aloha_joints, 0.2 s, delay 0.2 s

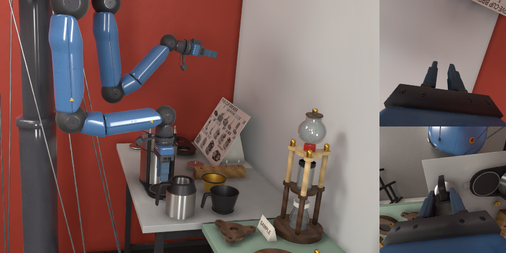R joints -25 -6 102 0 -96 1, 371 -78 159, 0 0 -100, -41 91 0, 35. L joints 30 -1 138 0 -59 0, 509 464 546, 85 49 -21, -50 87 0, 27. Torso joints 845. Base. Camera 540 -1569 781, -5 96 -28, 100 7 7
[0.527, -0.010, 2.400, 0.006, -1.029, -0.003, 0.29, -0.443, -0.097, 1.778, -0.002, -1.676, 0.026, 0.37, 0.845, 0.000, 0.000, 0.000]

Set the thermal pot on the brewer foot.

[0.527, -0.010, 2.400, 0.007, -1.030, -0.003, 0.29, -0.440, -0.098, 1.695, -0.002, -1.592, -0.004, 0.37, 0.845, 0.000, 0.000, 0.000]
